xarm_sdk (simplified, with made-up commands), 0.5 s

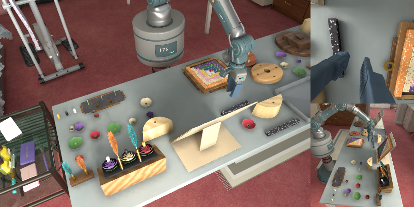R 684 145 69, 0 1 -100, -99 11 0, 27. Base. Camera 1384 -395 860, -67 15 -73, 27 96 -5
arm.set_servo_cartesian([684.3, 144.7, 68.6, 179.7, 0.4, -96.2])
arm.set_gripper_position(256)
base.move(0.0, 0.0, 0.0)

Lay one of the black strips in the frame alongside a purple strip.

arm.set_servo_cartesian([740.8, 127.1, 58.5, 180.3, 0.1, -78.1])
base.move(0.0, -0.1, 0.0)
